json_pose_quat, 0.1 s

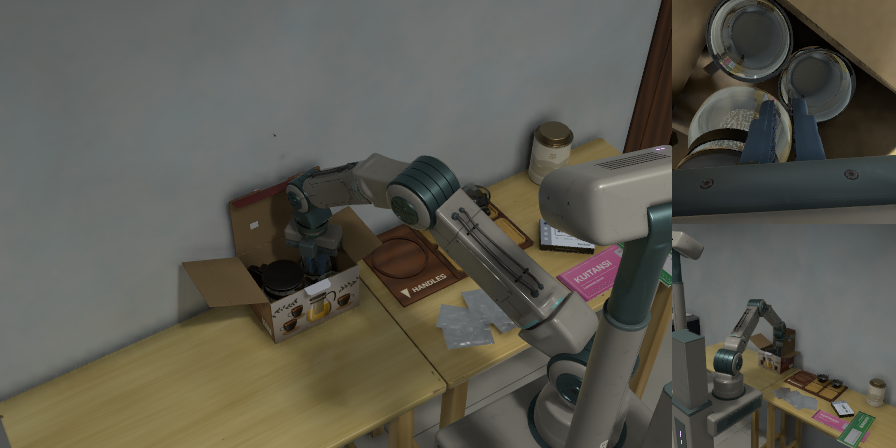R 664 182 850, 1 -3 -100, -75 -66 2, 13. Base. Camera -489 733 2214, 64 -33 -70, -49 -87 -3
{"arm": {"position": [0.664, 0.182, 0.850], "rotation": [0.013, 0.911, -0.412, 0.011], "gripper": 0.013}, "base": [0.000, 0.000, 0.000]}

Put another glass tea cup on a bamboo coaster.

{"arm": {"position": [0.667, 0.182, 0.837], "rotation": [0.009, 0.918, -0.397, 0.010]}}
